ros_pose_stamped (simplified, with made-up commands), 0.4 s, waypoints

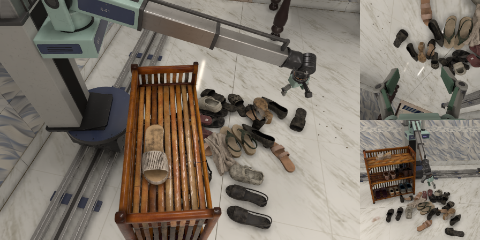R 1058 -102 511, 17 26 -95, -95 -22 -23, 87. Base. Camera 485 -954 1386, 0 61 -79, 100 -1 0
pose: {position: {x: 1.0576, y: -0.1024, z: 0.5114}, orientation: {x: -0.782, y: 0.603, z: 0.013, w: 0.157}}
gripper: {position: 0.0865}
base: {forward: 0.0000, left: 0.0000, turn_left: 0.000}

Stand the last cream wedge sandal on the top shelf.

pose: {position: {x: 1.0578, y: -0.1020, z: 0.5116}, orientation: {x: -0.782, y: 0.604, z: 0.011, w: 0.154}}
base: {forward: 0.0024, left: 0.0075, turn_left: 0.000}
